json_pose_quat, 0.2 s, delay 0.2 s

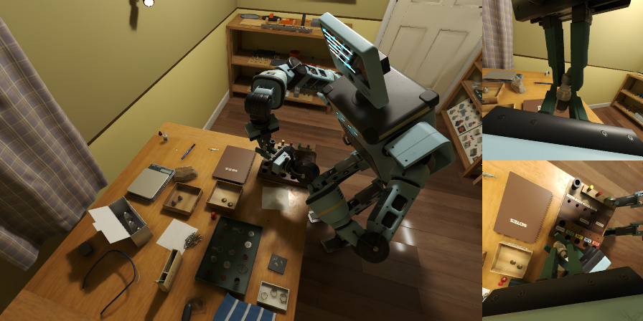R 549 15 211, -21 -15 -97, -97 -7 22, 18. L 558 4 177, 59 -81 -1, -81 -59 -2, 22. Base. Camera 806 665 843, -17 -67 -72, -97 25 0
{"right": {"position": [0.549, 0.015, 0.211], "rotation": [0.127, 0.731, -0.670, -0.024], "gripper": 0.018}, "left": {"position": [0.558, 0.004, 0.177], "rotation": [0.313, 0.629, -0.328, 0.631], "gripper": 0.022}, "base": [0.000, 0.000, 0.000]}

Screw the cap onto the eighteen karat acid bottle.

{"right": {"position": [0.549, 0.017, 0.208], "rotation": [0.136, 0.812, -0.567, -0.009], "gripper": 0.000}, "left": {"position": [0.557, 0.002, 0.176], "rotation": [0.312, 0.630, -0.330, 0.630], "gripper": 0.012}}
